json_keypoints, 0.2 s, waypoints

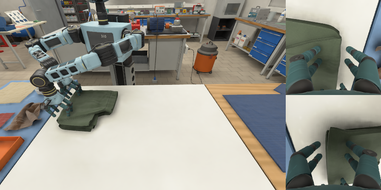R 378 -99 57, -10 27 -96, -35 89 28, 61, tips 18 -39 131, 19 38 131, -19 38 131, -19 -39 131. L 535 -38 58, -1 2 -100, 36 -93 -2, 61, tips 18 39 131, 19 -38 131, -19 -39 131, -19 39 131. Base. Camera 849 556 571, -73 -27 -62, -34 94 -1
{"right": {"points": [390.0, -130.5, 172.4, 392.5, -134.7, 45.8, 364.4, -62.5, 68.7], "thumb": [18.3, -38.6, 130.8], "index": [18.6, 38.4, 131.1], "middle": [-18.6, 38.3, 131.0], "ring": [-18.6, -38.7, 131.1]}, "left": {"points": [536.1, -41.1, 177.8, 550.0, -75.8, 56.8, 520.6, -0.5, 58.8], "thumb": [18.4, 38.6, 131.1], "index": [18.6, -38.5, 130.9], "middle": [-18.6, -38.5, 131.2], "ring": [-18.6, 38.6, 131.1]}, "base": [0.0, 0.0, 0.000]}

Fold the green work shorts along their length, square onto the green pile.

{"right": {"points": [387.3, -124.7, 176.3, 394.7, -140.3, 50.8, 365.9, -66.2, 66.1], "thumb": [18.3, -38.3, 130.9], "index": [18.6, 38.3, 131.2], "middle": [-18.6, 38.2, 130.7], "ring": [-18.6, -38.6, 131.2]}, "left": {"points": [536.3, -40.6, 179.0, 551.7, -79.1, 59.5, 522.4, -4.0, 58.6], "thumb": [18.3, 38.5, 131.2], "index": [18.6, -37.9, 130.9], "middle": [-18.6, -38.3, 131.3], "ring": [-18.6, 38.6, 131.3]}, "base": [0.0, 0.2, 0.000]}
